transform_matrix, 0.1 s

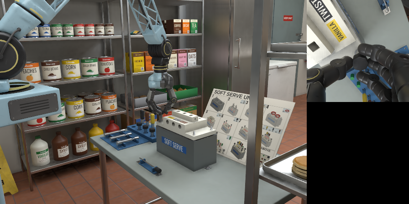R 673 -76 202, 0 1 -100, -69 72 1, 25, tips 0 -21 174, 30 8 173, 0 27 178, -30 8 173. Base. Camera -203 -892 527, 69 68 -23, 70 -72 -3
matrix: -0.722 -0.692 -0.001 0.673 -0.692 0.722 0.007 -0.076 -0.004 0.006 -1.000 0.202; gripper: 0.025; thumb: 0.000 -0.021 0.174; index: 0.030 0.008 0.173; middle: 0.000 0.027 0.178; ring: -0.030 0.008 0.173
base: 0.000 0.000 0.000

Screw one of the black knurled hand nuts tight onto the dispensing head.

matrix: -0.967 -0.256 0.009 0.671 -0.256 0.967 0.001 -0.074 -0.009 -0.001 -1.000 0.202; gripper: 0.010; thumb: 0.000 -0.003 0.167; index: 0.030 0.010 0.174; middle: 0.000 0.008 0.173; ring: -0.030 0.010 0.174
